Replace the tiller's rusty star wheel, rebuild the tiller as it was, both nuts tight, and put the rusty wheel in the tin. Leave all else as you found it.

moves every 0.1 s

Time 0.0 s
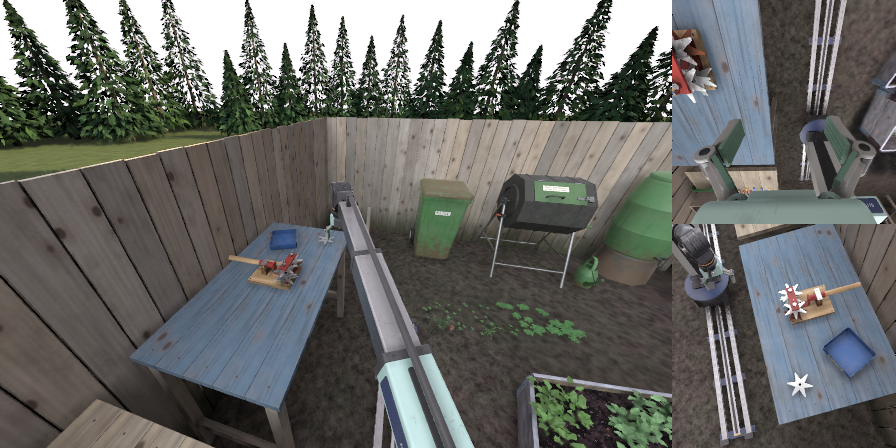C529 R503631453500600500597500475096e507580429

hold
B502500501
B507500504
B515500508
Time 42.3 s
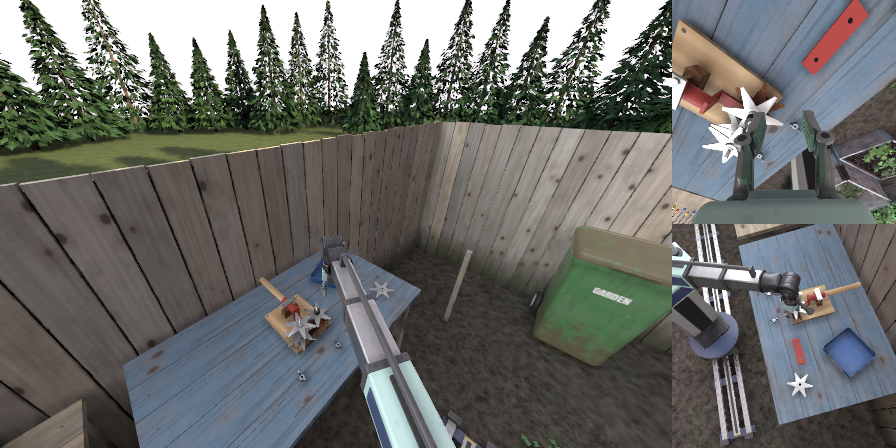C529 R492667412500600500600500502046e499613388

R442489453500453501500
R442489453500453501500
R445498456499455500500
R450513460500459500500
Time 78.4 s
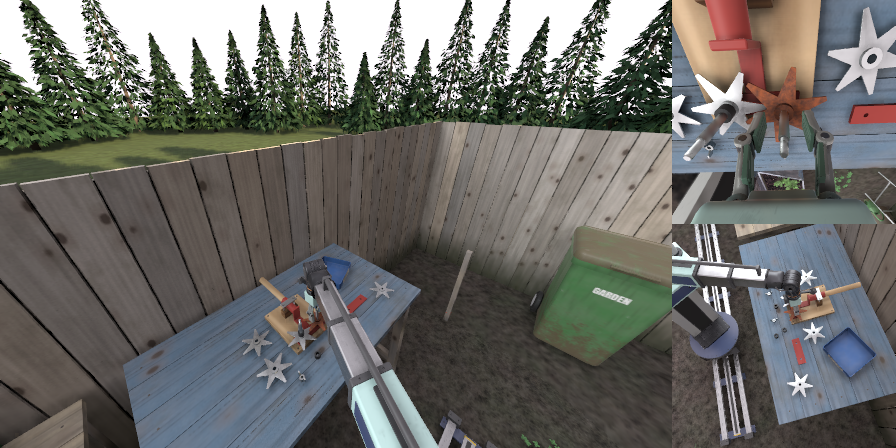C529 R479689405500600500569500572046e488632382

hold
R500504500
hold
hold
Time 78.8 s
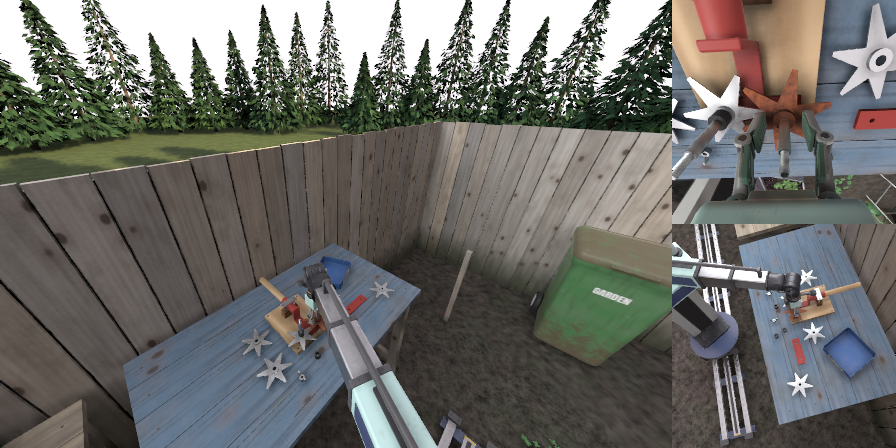C529 R479692405500600500569500572046e488634381

hold
R500500500500500500460
R500500500500500500460
R500500500500500500460
hold
R500500500500500500469
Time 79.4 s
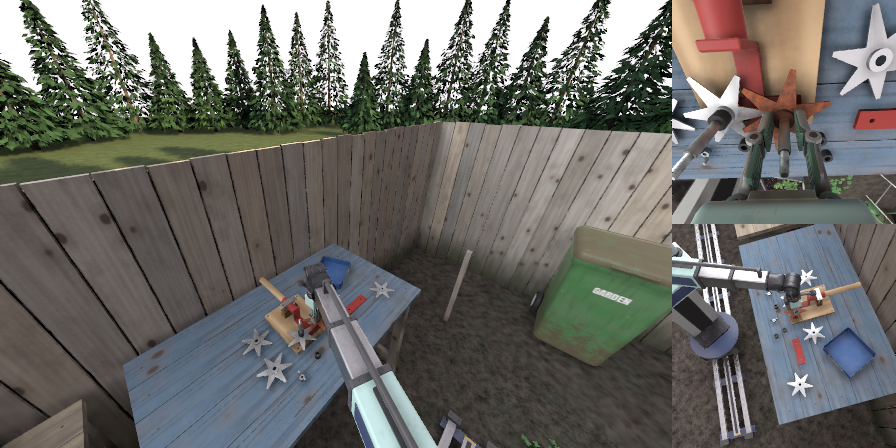C529 R479692405500600500569500572026e488634381

hold
R500490500
R500472500
R500454500
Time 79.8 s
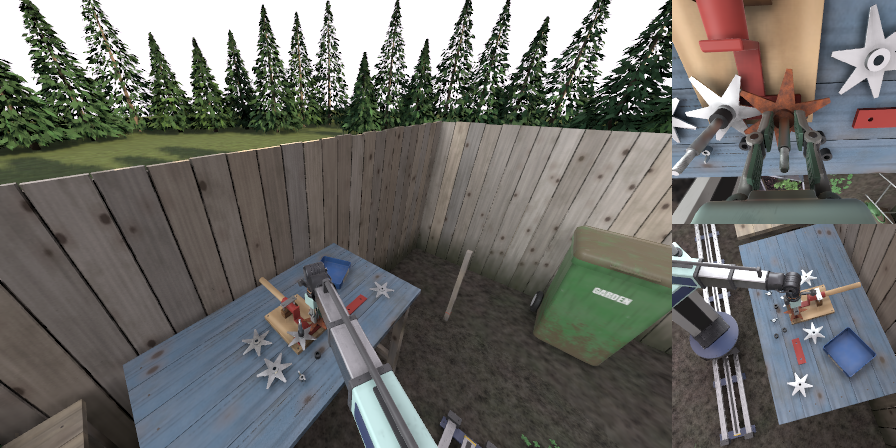C529 R479690405500600500569500572026e488632381

R500442500
R500438500
R500436500
R501438506
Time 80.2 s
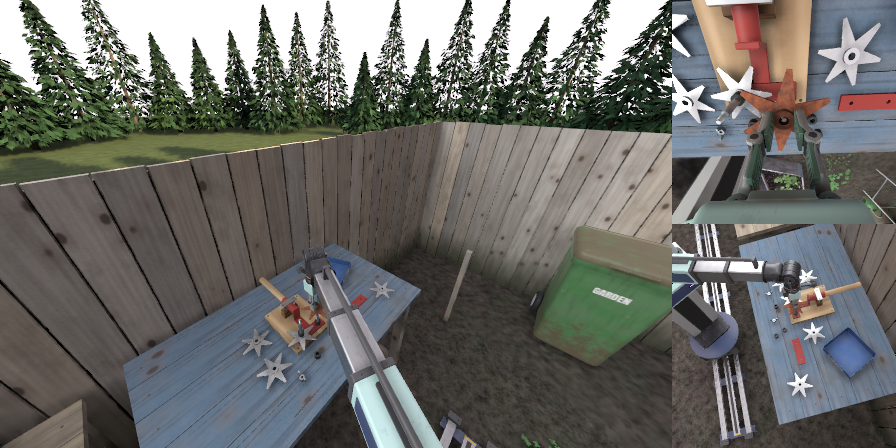C529 R479671405500600500569500572026e488617382

R503442517
R505458533
R508482549
R510505561
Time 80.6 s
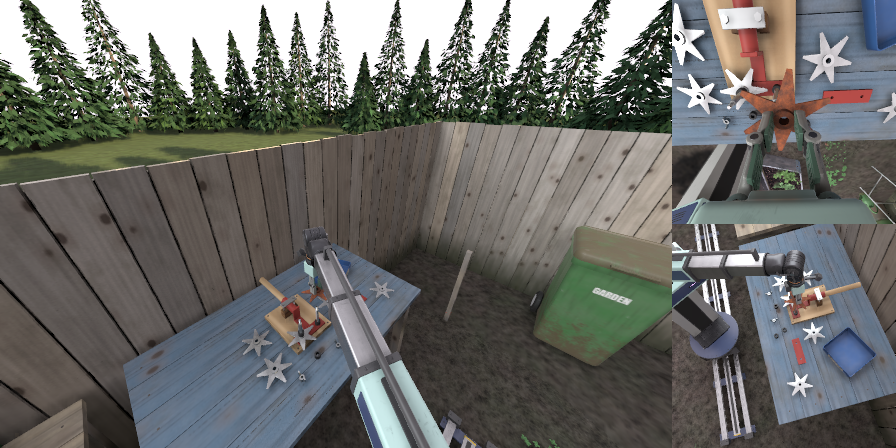C529 R480657413500600500569500572026e489604390

R511520568
R512526571
R512527571500500500500
R512528571
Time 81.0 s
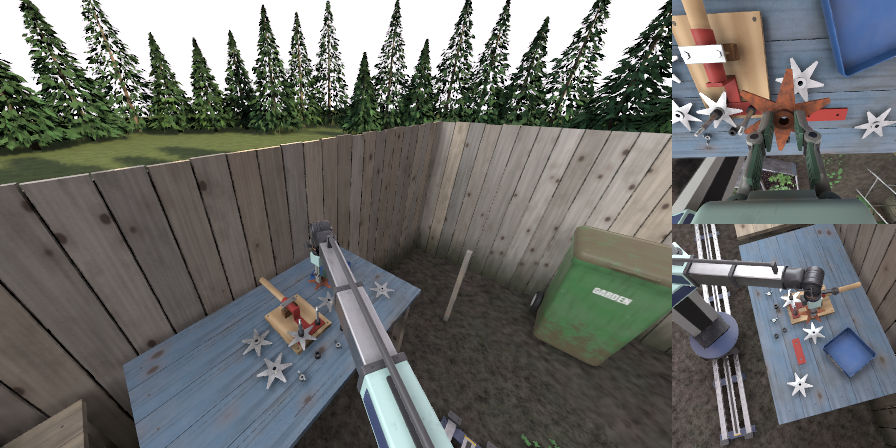C529 R484663434500600500569500572026e491609410

R511528571
R512528571
R512528571
R512528571
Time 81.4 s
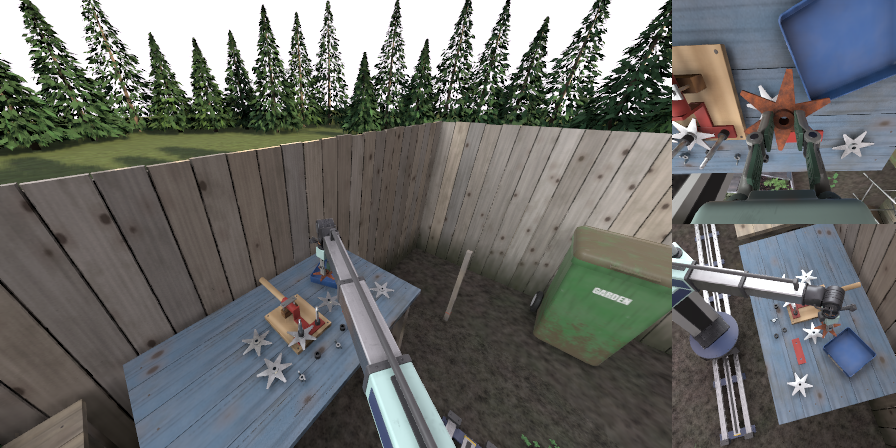C529 R487672456500600499569501572026e494617432

R512528571
R511528571
R511528571
R510523560
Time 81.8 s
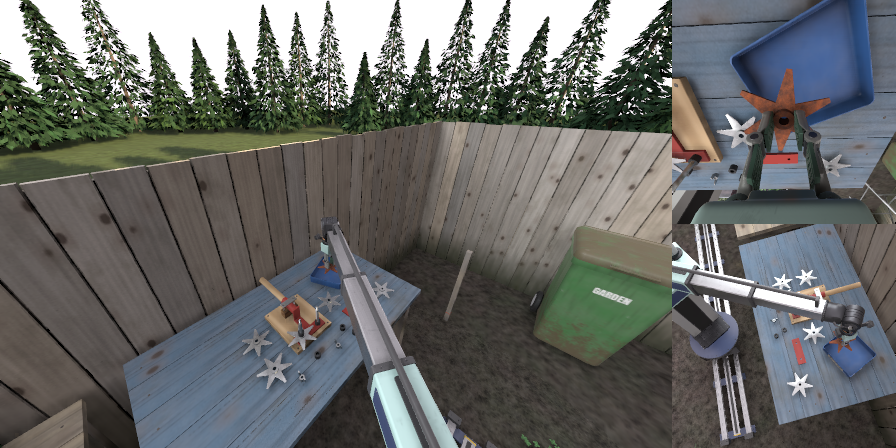C529 R491681478500600499569501572026e497625454

R507516539
R503507519
hold
hold
